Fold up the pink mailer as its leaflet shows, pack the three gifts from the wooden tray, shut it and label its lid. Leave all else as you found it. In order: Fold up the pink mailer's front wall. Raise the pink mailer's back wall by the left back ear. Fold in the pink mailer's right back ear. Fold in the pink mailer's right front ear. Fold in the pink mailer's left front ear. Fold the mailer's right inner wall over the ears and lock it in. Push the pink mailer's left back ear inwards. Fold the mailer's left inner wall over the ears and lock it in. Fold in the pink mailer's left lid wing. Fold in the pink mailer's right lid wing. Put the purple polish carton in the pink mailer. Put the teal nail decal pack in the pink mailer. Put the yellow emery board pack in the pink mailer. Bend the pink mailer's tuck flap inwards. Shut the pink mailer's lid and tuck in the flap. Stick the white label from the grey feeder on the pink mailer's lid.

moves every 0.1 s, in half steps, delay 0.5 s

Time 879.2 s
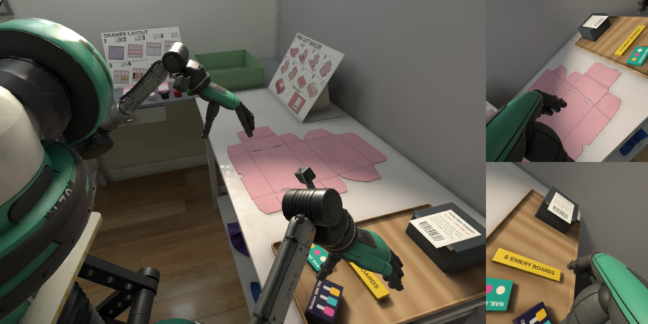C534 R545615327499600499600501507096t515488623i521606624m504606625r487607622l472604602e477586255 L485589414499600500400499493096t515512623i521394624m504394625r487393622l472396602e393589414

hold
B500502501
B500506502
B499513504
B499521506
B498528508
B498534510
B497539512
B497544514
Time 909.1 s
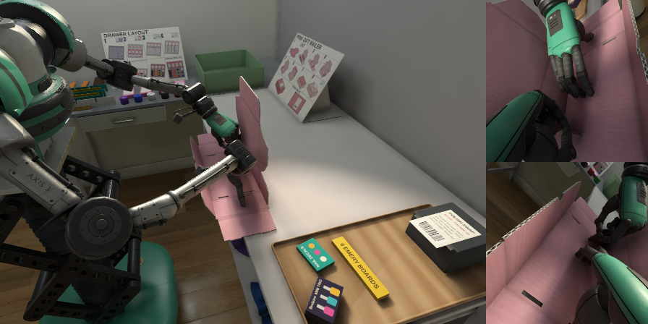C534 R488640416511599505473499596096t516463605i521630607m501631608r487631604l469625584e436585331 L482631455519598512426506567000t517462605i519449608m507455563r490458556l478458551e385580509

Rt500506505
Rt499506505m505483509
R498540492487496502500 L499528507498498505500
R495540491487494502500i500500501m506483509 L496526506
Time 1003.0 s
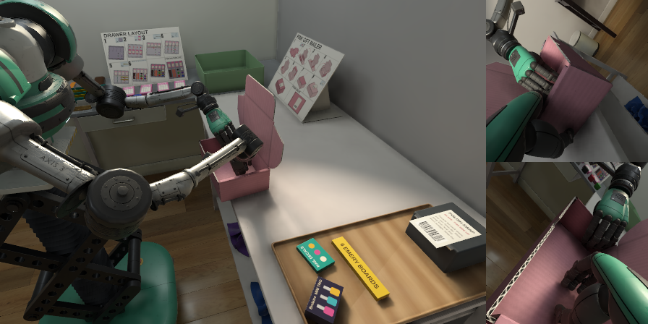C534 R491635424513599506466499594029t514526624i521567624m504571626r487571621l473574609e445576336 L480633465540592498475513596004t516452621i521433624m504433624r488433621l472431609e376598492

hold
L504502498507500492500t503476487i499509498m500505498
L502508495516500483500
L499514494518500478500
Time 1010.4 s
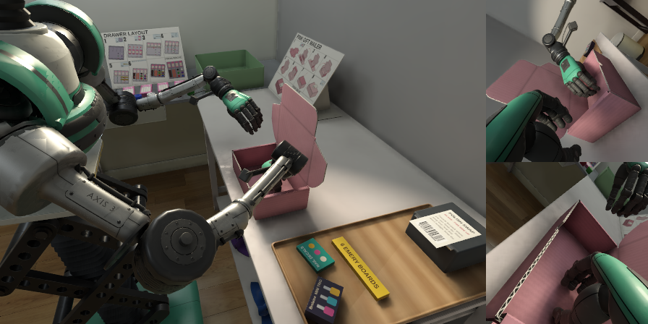C534 R516634405514599505471499596034t515522625i521570625m504571626r487571621l473574609e473576313 L499611457548585481465539585034t515478624i521428625m504428625r488428622l472426610e392598477

L591506542463502498500
Ri500507502 L593504511470502495500
Rt503503500 L580504477480502492500
L547502451
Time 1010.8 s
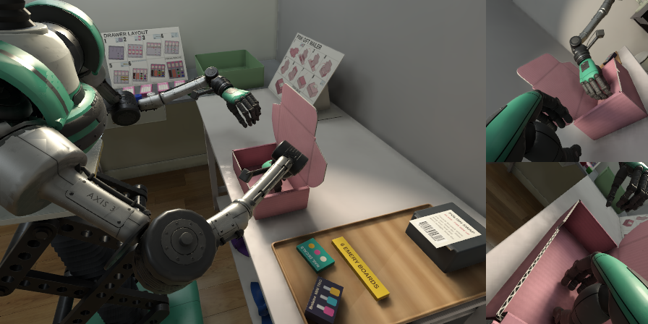C534 R516634405514599505471499596034t515522625i521570625m504571626r487571621l473574609e473577313 L499610466544581461458557571034t515478624i521428625m504429625r488428622l472426610e394597477

Ri500508501 L511500443500498500500
R500532496496500500500t503503500 L475498455512494510500
Rt503503500 L453494470520490517500
L450490476523484520500
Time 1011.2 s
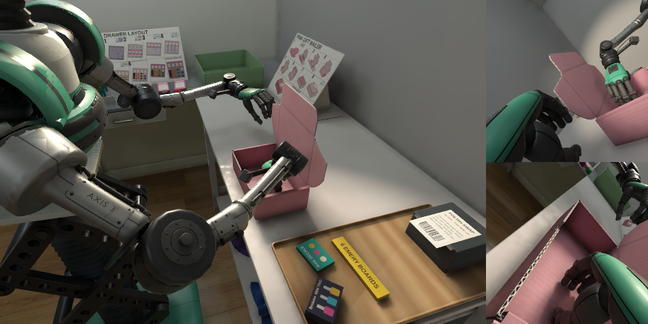C534 R516634405513599505471499596034t515522624i521570625m504571626r487571621l473574609e473577313 L514609473544568441459573554034t515478624i521428625m504429625r488428622l472426610e415591476

Ri500508502 L458488470523478520500i501500501
L469488464521472519500
L475490459515468517500
Rt503503501 L481492458513466516500
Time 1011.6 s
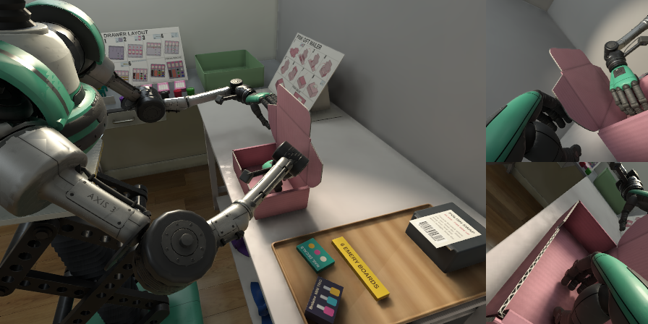C534 R516634405513599506471498596034t515523624i521571625m504571626r487571621l473574609e473577313 L518609463545567441459574553034t515478624i521428625m504429625r488428622l472426610e415594472

L486492455510466515500
L493492452509466513500
L500494451506464512500
Rt504501499 L505498453504462507500i501498500e493526443
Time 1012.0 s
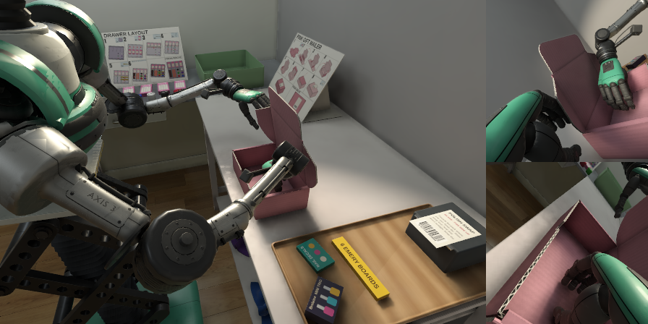C534 R516634405513599505471499596034t515522624i521571625m504571626r487571621l473574609e473577313 L508607458542581460441558557034t515478624i521430626m504429625r488428622l472426610e398599473

L513502455502460504500
L522504455500460500500
Rt503501500 L530502458500462500500i501498500e517520422
Ri500509501 L524502472500474500500e516512452
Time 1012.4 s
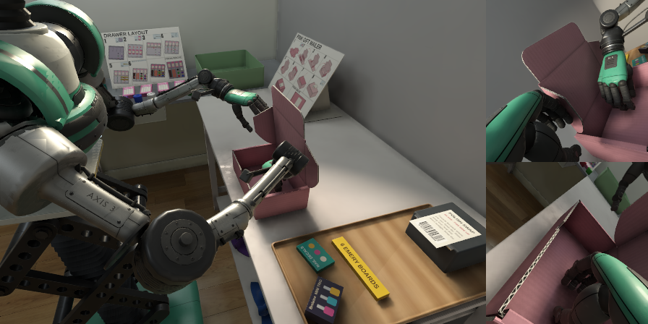C534 R516634405514599505471499596033t515523625i521571626m504571626r487571621l473574609e473576313 L504605449541589478422546542033t515478624i521430626m504429625r488428622l472426610e389601470

L514502488e511504481
L509506500501498502500i500498500
Rt503500501 L507504501
hold
